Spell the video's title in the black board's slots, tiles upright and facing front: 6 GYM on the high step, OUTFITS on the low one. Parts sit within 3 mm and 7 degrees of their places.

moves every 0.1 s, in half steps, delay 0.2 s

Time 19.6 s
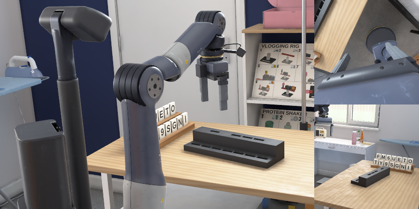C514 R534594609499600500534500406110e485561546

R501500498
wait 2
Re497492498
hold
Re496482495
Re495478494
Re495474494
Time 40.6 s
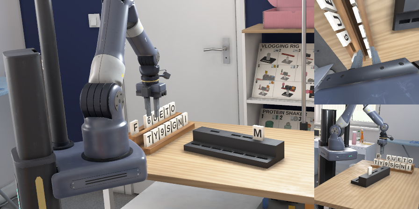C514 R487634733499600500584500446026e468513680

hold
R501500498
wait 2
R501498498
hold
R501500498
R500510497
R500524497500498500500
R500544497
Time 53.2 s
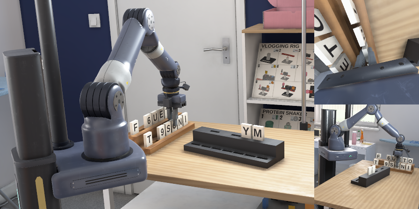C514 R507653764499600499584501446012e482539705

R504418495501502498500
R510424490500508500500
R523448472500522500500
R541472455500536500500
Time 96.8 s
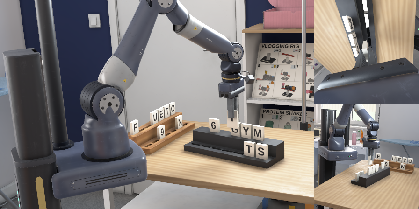C514 R560631691499600500441500419011e502519661

R503542490
R500524497
R498512499500500500500
hold
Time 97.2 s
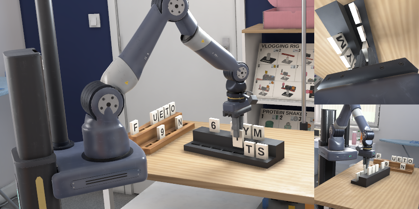C514 R562645685500600500433500426011e509525661

hold
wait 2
R497500500
hold
hold
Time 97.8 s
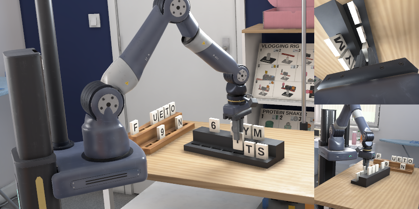C514 R562646685500600500433500426011e510526662

hold
R500500500
R500506500502500501500
R497510500
R498510499
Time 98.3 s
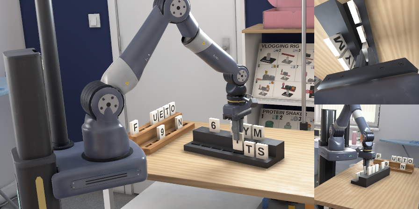C514 R562647686499600500433500426011e510526662

R498508499
R498508499
R498508499
R498508499
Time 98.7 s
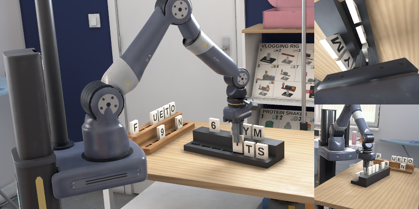C514 R562649686499600501433500426011e512527662

R498508499
R498510499
R498512499
R498510499
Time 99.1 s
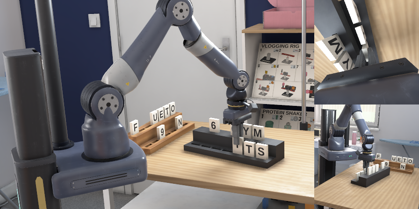C514 R562651686499600500433500426011e513528663

R498506499
hold
hold
R500498500500500500515
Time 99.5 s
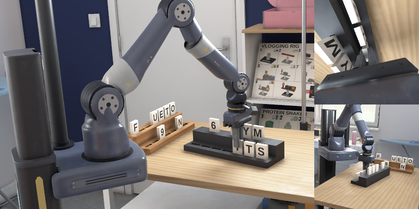C514 R562653686499600501433500426011e514530663

hold
hold
hold
hold
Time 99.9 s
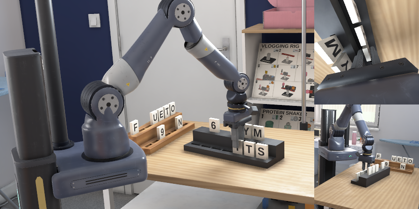C514 R562653686499600500433500426026e514530663

hold
R498486499
R497468498
R492440501500496500500
R480420507500490500500
R456418519500478500500
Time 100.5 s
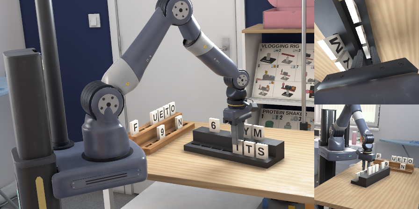C514 R562649686499600500433500426026e512528663

R432428532500464500500
R409452542500452500500
R394476549500446500500
R387492551499442502500
